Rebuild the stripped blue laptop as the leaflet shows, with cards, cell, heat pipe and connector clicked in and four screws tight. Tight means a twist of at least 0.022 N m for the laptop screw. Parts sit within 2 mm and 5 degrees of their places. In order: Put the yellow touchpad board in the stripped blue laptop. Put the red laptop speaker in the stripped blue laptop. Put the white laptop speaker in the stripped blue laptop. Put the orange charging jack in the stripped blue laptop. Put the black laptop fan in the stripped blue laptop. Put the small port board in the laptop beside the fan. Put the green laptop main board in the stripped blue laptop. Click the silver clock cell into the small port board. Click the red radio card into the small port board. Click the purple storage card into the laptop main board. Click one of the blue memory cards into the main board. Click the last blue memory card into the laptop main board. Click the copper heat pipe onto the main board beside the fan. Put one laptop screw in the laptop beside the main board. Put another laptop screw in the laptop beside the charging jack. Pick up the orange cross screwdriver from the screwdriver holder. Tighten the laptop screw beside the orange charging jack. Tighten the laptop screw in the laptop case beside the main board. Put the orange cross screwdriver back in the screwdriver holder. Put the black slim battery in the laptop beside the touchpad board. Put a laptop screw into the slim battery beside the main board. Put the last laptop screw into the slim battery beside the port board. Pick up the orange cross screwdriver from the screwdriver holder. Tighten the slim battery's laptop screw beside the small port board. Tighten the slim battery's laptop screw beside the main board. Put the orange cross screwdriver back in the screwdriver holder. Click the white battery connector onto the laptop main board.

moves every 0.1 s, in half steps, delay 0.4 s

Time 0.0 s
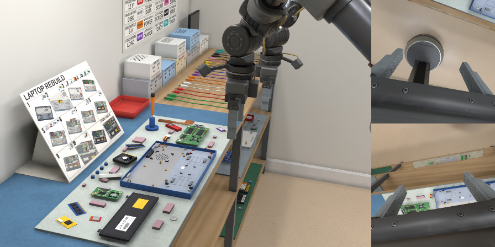C521 R570632638500600500477500403110e616521650 L536615540500600500522500597110e550512485

hold
R500494500 L500494500
R500480500e500482500 L500480500e500482500
R500462500e500464500 L500462500e500464500
R500448498e502450498 L500448500e502450498
R502448498e504452498 L502448498e502452498
R500450498e502452498 L502450498e502452498
R500458500e498456500 L500458498e500456500
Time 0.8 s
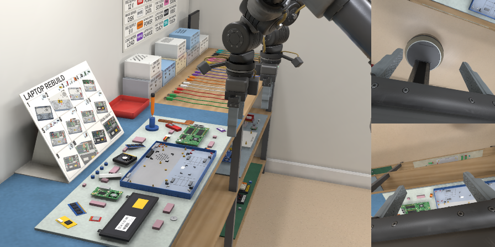C521 R570629638500600500477500403110e616519650 L536612540500600500522500597110e550511484

R500472500e492464503 L500472500e496464504
hold
L500498500
R500500500
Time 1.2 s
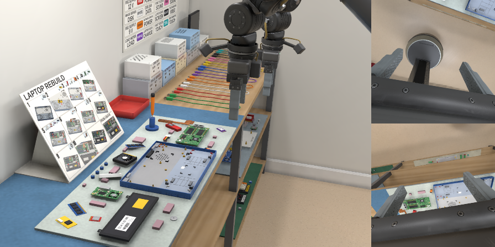C521 R570619638500600500477500403110e617510649 L536602540500600500522500597110e551501484

hold
hold
hold
B502500496
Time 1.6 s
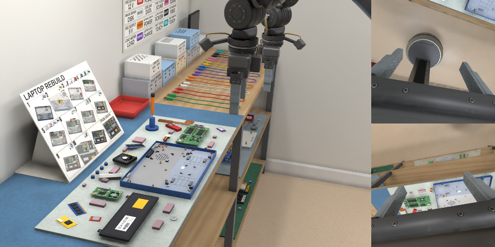C521 R570617638500600500477500403110e615505650 L536599540500600500522500597110e550497485

B505500488
B510500477
B514500466
R500502504 L500502504 B518499456
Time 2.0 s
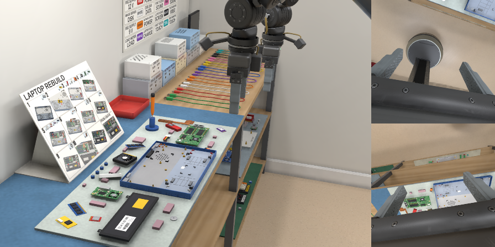C521 R570617638500600500477500403110e616505650 L536599540500600500522500597110e550497485

R502502504 L500502506 B522499448
B526499440
B528498433
R500500500 B531498425
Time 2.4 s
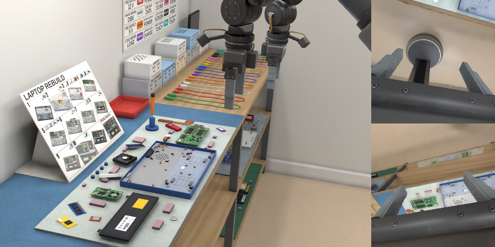C521 R576616645500600500470500405110e620505652 L534599549500600500530500595110e545497491

B533498423
B535497420
B535497418
R502500500 B535497418
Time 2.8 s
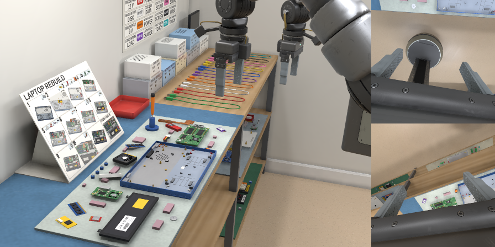C521 R592617659500600500453500412110e636505658 L533599573500600500547500588110e534497512

L502498500 B534497421
B533497421
B531498427
B530498431
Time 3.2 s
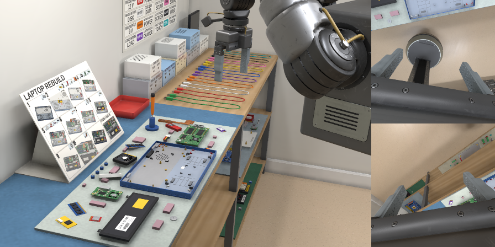C521 R615617672500600500433500425110e658505660 L538599603500600500566500575110e525497543

B528498436
B524498443
R500498500 B520499454
B516499463
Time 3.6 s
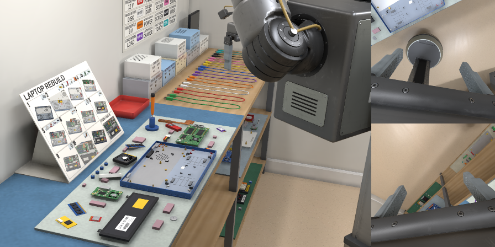C521 R640617679500600500418500442110e680505658 L549599629500600500581500558110e523497574

R496496498 L498498494 B512499472
B507499481
hold
R498500498 L496500498 B501499501
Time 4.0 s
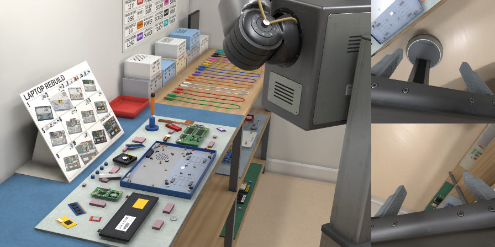C521 R658617682500600500410500456110e695505654 L560599646500600500590500545110e526497597

B500499510
B500499518
B500499525
R496498500 B501499532
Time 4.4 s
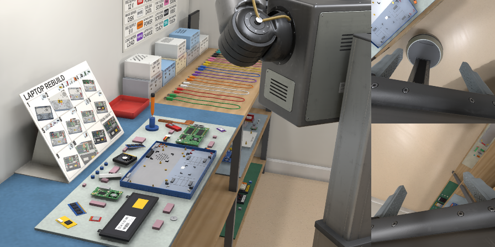C521 R663617681500600500408500460110e699505652 L564599650500600500591500541110e528497605

B501499539
B501499546
R498500500 L496498498 B501499553
B501499558
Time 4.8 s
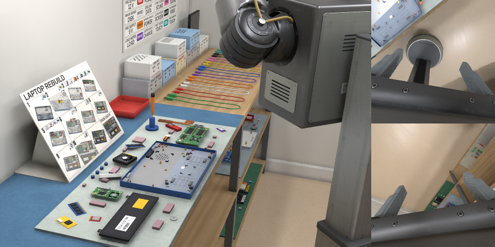C521 R655617684500600500411500455110e694505656 L558599647500600500589500546110e525497602

B501499564
B501499569
R498498498 B502499573
B502499576
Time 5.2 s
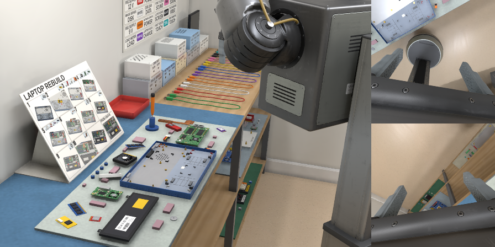C521 R634617691500600500418500443110e678505667 L543599640500600500582500558110e518497591

R498500498 B502499580
R498500500 B502499582
B502499584
L500500498 B502499588
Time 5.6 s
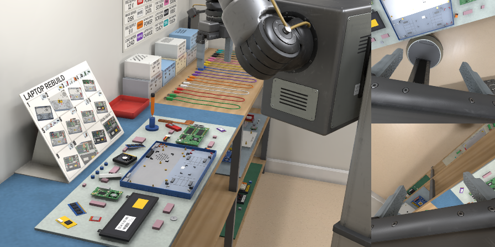C521 R603617694500600500431500427110e652505680 L524599626500600500568500573110e509497573

B503499587
B503499587
B503499589
B502499586
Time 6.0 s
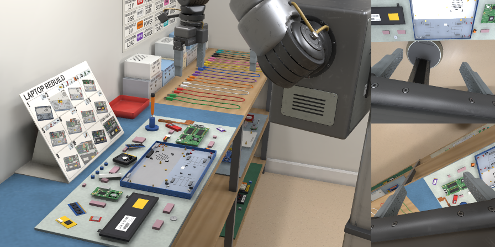C521 R566617690500600500451500413110e617505688 L506599605500600500549500587110e505497550

B502499584
R502498498 B503499582
B503499579
B502499577
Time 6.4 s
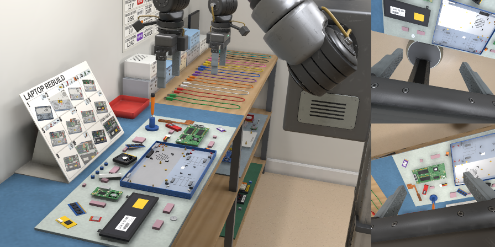C521 R529617676500600500475500403110e580505687 L493599579500600500525500597110e505497526

B502499571
B503499565
B502499560
R502500502 B502498555
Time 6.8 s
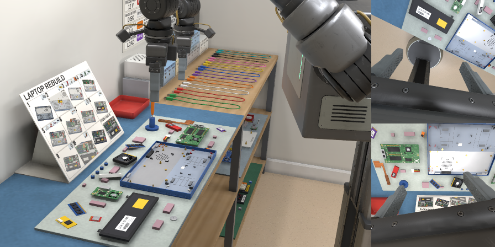C521 R500617655500600500498500400110e546505677 L487599552500600500501500600110e512497503

B502498548
R502500502 L502500502 B502498542
R502500502 B501498536
B501498528
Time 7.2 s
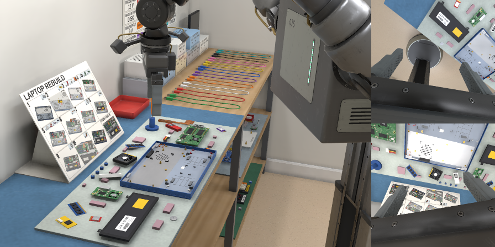C521 R480617634500600500517500401110e520505664 L487599530500600500483500598110e521497486

B501498520
R502500502 L500498502 B500498513
L500498504
R502500502
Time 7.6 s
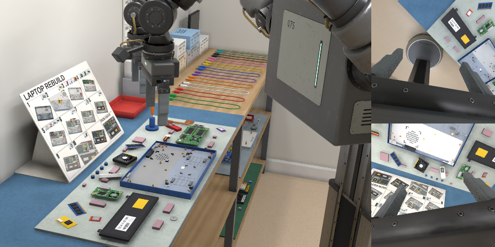C521 R470617619500600500528500404110e505505653 L489599517500600500471500596110e529497477

hold
L500500500
hold
hold
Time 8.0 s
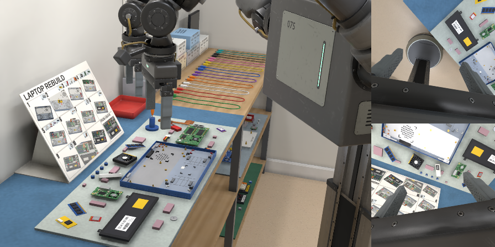C521 R468617615500600500532500405110e501505648 L490599513500600500468500595110e532497474

hold
hold
hold
B500500500
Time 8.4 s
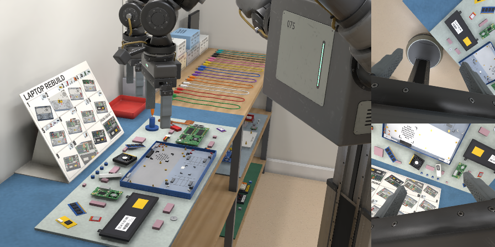C521 R468617616500600500531500405110e501505649 L490599514500600500468500595110e531497474

R500498504
R499496512500500502500
R498494524502498504500
R499490534502496504500
R500490544502496504500
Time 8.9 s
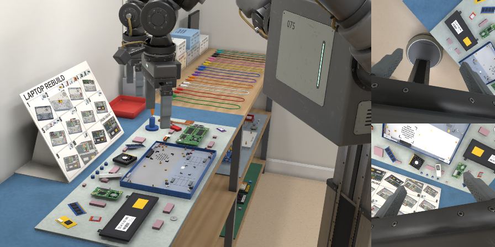C521 R468617616500600500531500405110e501505649 L490599514500600500468500595110e531497474

R500488554503496506500e534496531
R503490562503496508500e539496535
R507490567503494508500
R512494571503492506500
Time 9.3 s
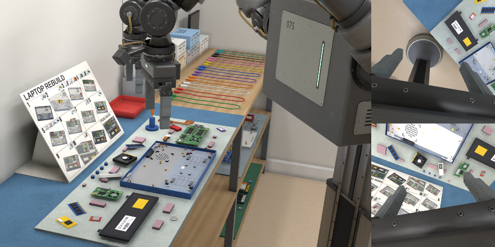C521 R468616619498600501533501406110e504505652 L490599514500600500468500595110e531497474

R518498576504490504500
R522504574504488504500
R526510570502486504500
R533520565502484502500e557538559
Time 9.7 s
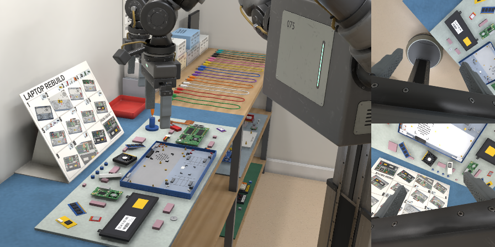C521 R468614631493600502536504407110e512505660 L490599514500600500468500595110e531497474

R537528559500482502500e557548559
R540538549498478500500e552556554
R541546537498474498500e546560550
R542554524498470498500e538570545
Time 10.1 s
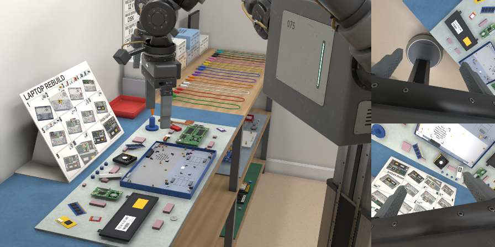C521 R473614646490599503543507410110e522508670 L490599514500600500468500595110e531497474

R541560509496466498500e533574541
R538562497496462496500e523580536
R531564485494456496500e510580527
R526564472494452496500e500580520
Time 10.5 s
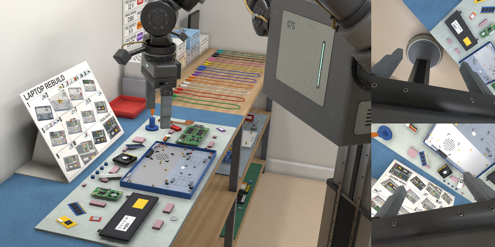C521 R480621656489599500556506417110e533519681 L490599514500600500468500595110e531497474

R521564462494448498500e495580516
R518558455496446498500e485578509
R512552451496444500500e474568500
R506546448498442500500e466564497
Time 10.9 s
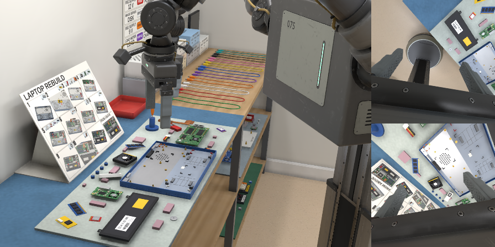C521 R488634656492600494576502435110e538534688 L490599514500600500468500595110e531497474

R502540448498440502500e461556489
R498534450500440502500
R496526455502442502500
R489520457504442504500
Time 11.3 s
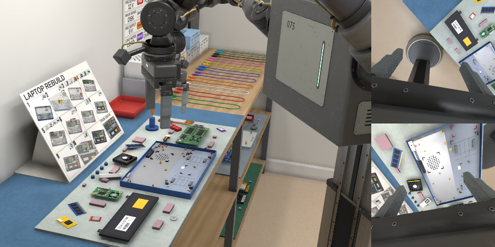C521 R491646648497599488595499468110e536549690 L490599514500600500468500595110e531497474

R489514463504446504500e453528480
R487510469506448504500e454514478
R484504475506450504500e454502478
R484504481508454505500e456500476
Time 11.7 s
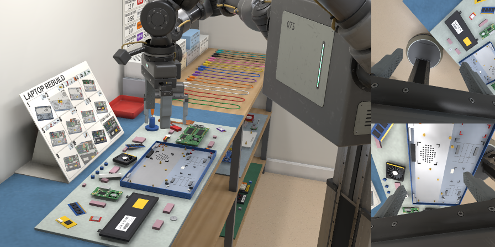C521 R491653638501599487600500509110e528559688 L490599514500600500468500595110e532497474

R485500485508460505500e464500479
R487498489508464505500e469498481
R487496491506470502500e473494484
R488496495506474502500e477492486
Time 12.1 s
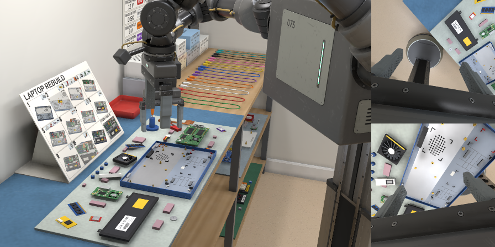C521 R488655632502600492589502545110e519563683 L490599514500600500468500595110e531497474

R490496497506480502500
R494496498504486502500
R496496498502492502500
hold
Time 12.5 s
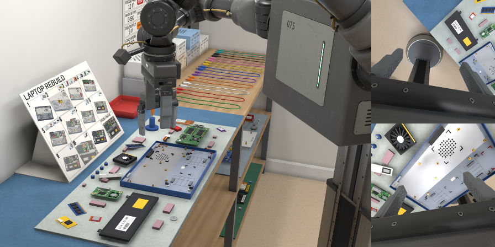C521 R485655629501600497575501566110e512563679 L490599514500600500468500595110e531497474

hold
R500500500
hold
hold
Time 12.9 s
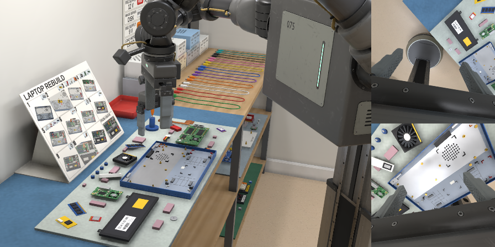C521 R484654629500600500567500574110e510562678 L490599514500600500468500595110e531497474

R495502488500500500460 L498500494500498500500
R486504475500500500460 L495500484500496500500
R472508450500500500460 L490500469500492500500
R458512426500500498460 L488500455500490500500
R447516407500500498460 L485500441500486500500
R440518397500500500460e413512407 L485500433500484500500
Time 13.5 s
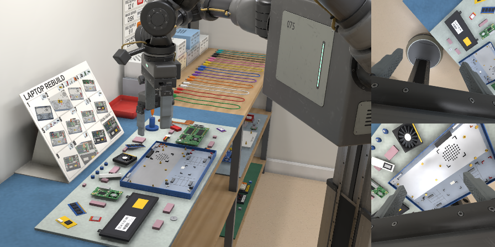C521 R483655628500600500567500574110e509562678 L490599514500600500468500595110e531497474

R439520393500500500468e416510397 L486500431500484500500
R439520393 L490500431500484500500
R441518393 L492500431500484500500
R439518393500500502500 L494500431500484500500
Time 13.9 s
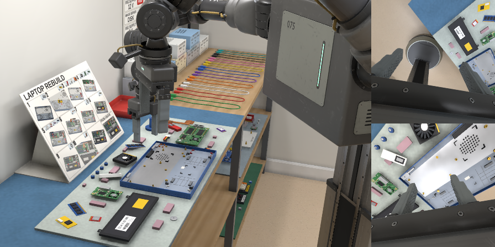C521 R476657615501600500567500574057e496564667 L488599506500600500462500592110e532497468

R439518393 L494500431500484500500
R439520393 L496500431500484500500
R438518395 L499500438500484500500
R439518393 L500498446500486500500
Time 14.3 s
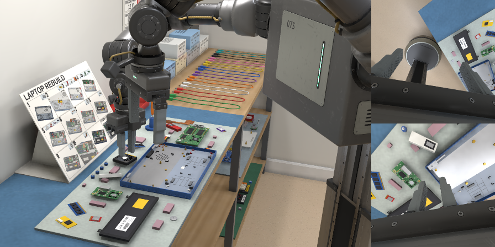C521 R463661594501600500567499574025e481567646 L485599492500600500451500587110e533497459

R439518393 L501498460498490500500
R440520395 L500500476498494500500
R446524405 L501500490
R451526416
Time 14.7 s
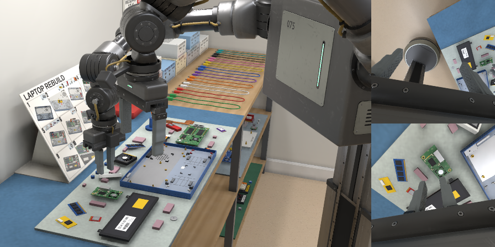C521 R451665573501600500567499574025e472571623 L484599478500600500442500581110e535498451

R463524439
R477520462
R487514485
R494506496
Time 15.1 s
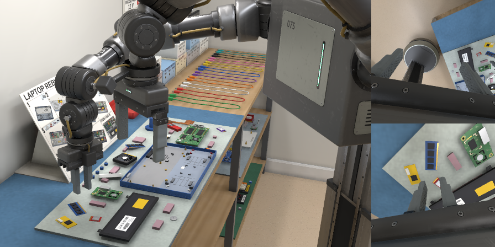C521 R439669552501600500567499574025e470575596 L484599473500600500438500578110e536498447

hold
hold
hold
R500504500 L500504498
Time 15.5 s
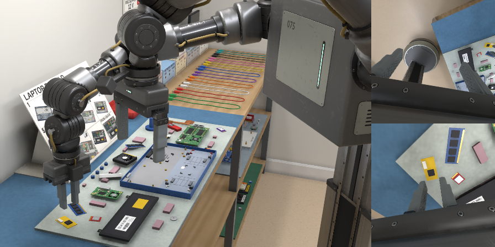C521 R433673542501600500567499574025e473578580 L484599472500600500438500578110e536498447

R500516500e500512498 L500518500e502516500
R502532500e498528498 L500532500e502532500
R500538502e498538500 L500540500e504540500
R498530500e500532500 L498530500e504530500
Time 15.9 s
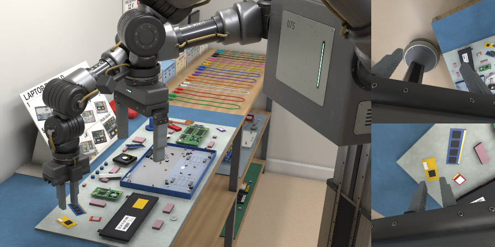C521 R433674542500600500567500574025e473578580 L484599473500600500438500578110e536498447

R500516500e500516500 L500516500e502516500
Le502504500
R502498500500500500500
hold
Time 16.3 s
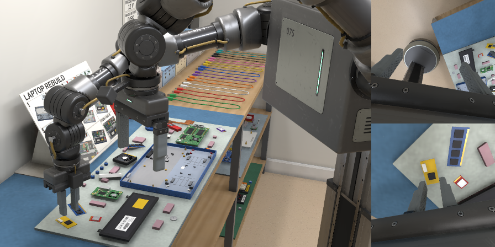C521 R433679542500600500567500574025e473583580 L484604473500600500438500578110e536503448

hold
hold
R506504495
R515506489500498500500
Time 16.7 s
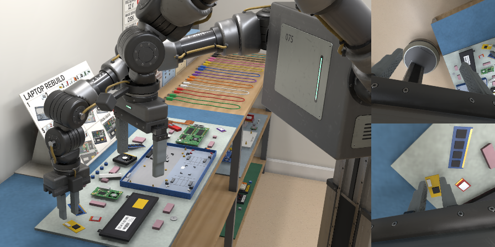C521 R433681542500600500567500574025e473585580 L484606473500600500438500578110e536506448

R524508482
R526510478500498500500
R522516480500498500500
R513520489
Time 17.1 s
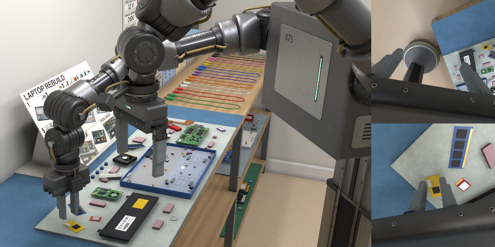C521 R433681542500600500567500574025e473585580 L484607473500600500438500578110e536505448

R504520496
R500516500
R500508500
R500502500
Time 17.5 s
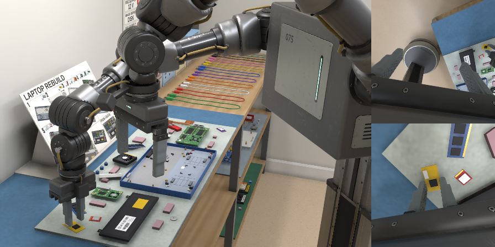C521 R438683538500600500566500575025e473587579 L484606473500600500438500578110e536505448

R500502500500500500475
hold
hold
hold
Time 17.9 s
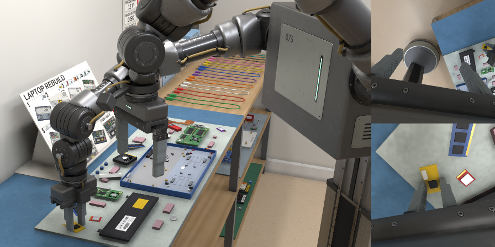C521 R438686538500600500565500576025e474589578 L484606473500600500438500578110e536505448

hold
L500500500
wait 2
R500498500 L500496500
R500484500e500482500 L500482500e500482498
R500468500e500466498 L500466500e500466498
R500458500e502458498 L500460500e498458500
R504468500e502470498 L502470500e498468500
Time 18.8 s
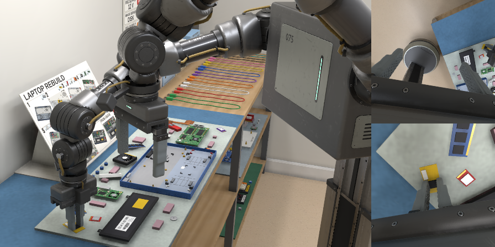C521 R438686538500600500565500576015e474589578 L484607472500600500438500578110e536506448

Re500482500 L502484500e500482500
L500496500
hold
R498498500
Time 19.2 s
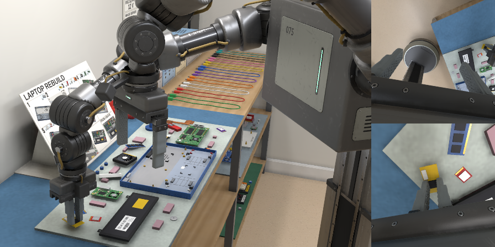C521 R438681538500600500565500576015e474584578 L484601472500600500438500578110e536500448

hold
hold
R504484502
R507472507500502500500
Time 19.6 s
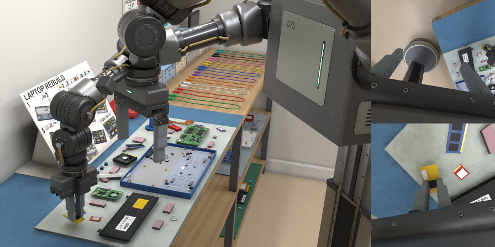C521 R438679538500600500565500576015e474581578 L484599472500600500438500578110e536498448

R520470524500510500500
R538482545500518500500
R560492571500528500500
R577498591500536498500
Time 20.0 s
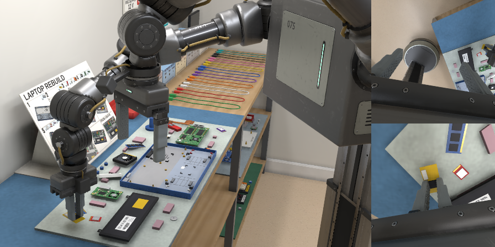C521 R439678538500600500565500576015e474581578 L484599472500600500438500578110e536498448

R588500602500540498500
R590500604500540498500
R592500604500542498500
R592500604500542498500e527498617
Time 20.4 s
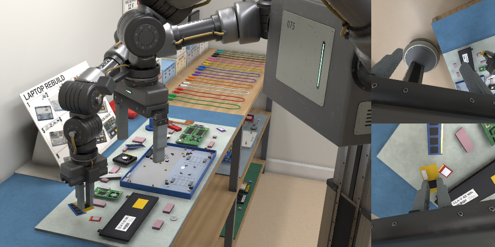C521 R446674546499600500574500568015e471578594 L484599472500600500438500578110e536498448

R594502606500542498500e527482607
R592500604500542498500e534484603
R592500604500542498500e544492604
R592502604500542498500
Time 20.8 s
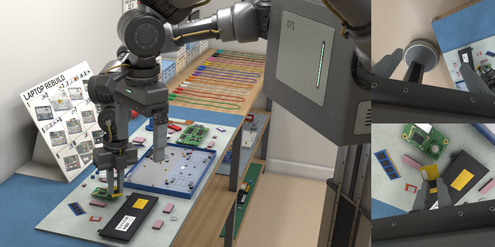C521 R463674566499600500589500545015e474581620 L484599473500600500438500578110e536498448

R592502606500542500500
R590502604500540500500
R588500600500540500500
R583504593500538498500
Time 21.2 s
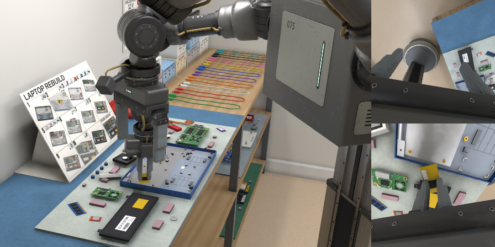C521 R481674586500600500599500517015e481579641 L484599472500600500438500578110e536498448

R568516576500530498500
R548526556500522500500
R526528530500512500500
R509522513
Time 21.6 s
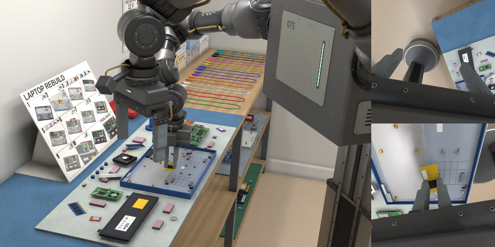C521 R499674607499600500599501489015e495578662 L484599473500600500438500578110e536498448

R500514502
hold
R500500498
hold
